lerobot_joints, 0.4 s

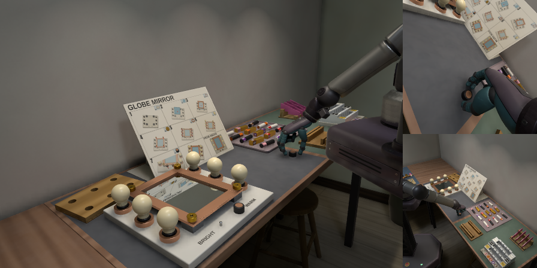R joints 50 71 49 103 -26 19 -68, 508 22 20, 0 0 -100, 43 90 0, 39, tips 15 20 125, 24 74 126, 7 74 126, -10 40 66, -22 39 60. Torso joints 732. Base. Camera -400 588 436, 93 -22 -31, -25 -97 -6
{"j1.pos": 49.9, "j2.pos": 70.6, "j3.pos": 49.2, "j4.pos": 102.8, "j5.pos": -26.1, "j6.pos": 19.4, "j7.pos": -67.5, "grip.pos": 40, "thumb_x.pos": 14.9, "thumb_y.pos": 20.0, "thumb_z.pos": 124.6, "index_x.pos": 23.9, "index_y.pos": 73.9, "index_z.pos": 125.7, "middle_x.pos": 6.5, "middle_y.pos": 73.8, "middle_z.pos": 125.7, "ring_x.pos": -9.8, "ring_y.pos": 40.4, "ring_z.pos": 66.1, "little_x.pos": -21.6, "little_y.pos": 38.6, "little_z.pos": 59.7, "t1.pos": 731.5, "forward.pos": 0.0, "left.pos": 0.0, "turn_left.pos": 0.0}

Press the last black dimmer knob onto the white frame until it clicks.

{"j1.pos": 49.9, "j2.pos": 70.9, "j3.pos": 49.1, "j4.pos": 102.6, "j5.pos": -26.3, "j6.pos": 19.3, "j7.pos": -67.7, "grip.pos": 37, "thumb_x.pos": 14.9, "thumb_y.pos": 23.0, "thumb_z.pos": 124.6, "index_x.pos": 23.9, "index_y.pos": 70.9, "index_z.pos": 125.7, "middle_x.pos": 6.5, "middle_y.pos": 70.8, "middle_z.pos": 125.7, "ring_x.pos": -9.8, "ring_y.pos": 40.4, "ring_z.pos": 65.4, "little_x.pos": -21.2, "little_y.pos": 39.1, "little_z.pos": 59.3, "t1.pos": 731.5, "forward.pos": 0.0, "left.pos": 0.0, "turn_left.pos": 0.0}
